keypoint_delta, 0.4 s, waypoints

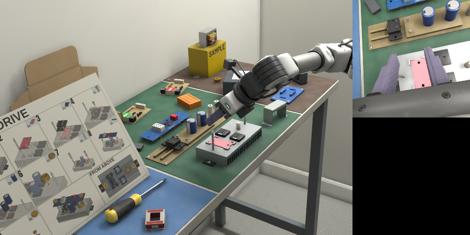R 63 583 1114, -56 71 42, 61 1 80, 39. Base. Camera 697, -3 46 89, 100 7 0

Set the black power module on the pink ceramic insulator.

R390507537518524480526523489
